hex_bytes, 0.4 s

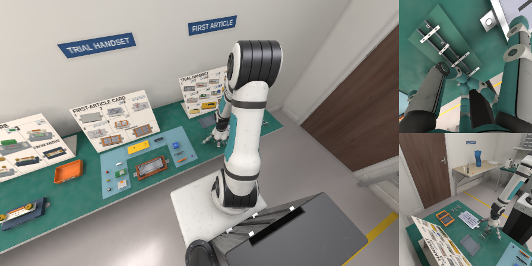R 135 783 475, 6 100 -3, 40 -5 -92, 2, tips 0 -8 133, 106 -35 135, 6 8 134, -7 7 134, -109 -36 133. Base. Camera 816, 0 82 57, 100 0 0

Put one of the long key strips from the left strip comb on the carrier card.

BA15FB80881D8028B3FF28008008007E880180A800800800800800800800800800800800800
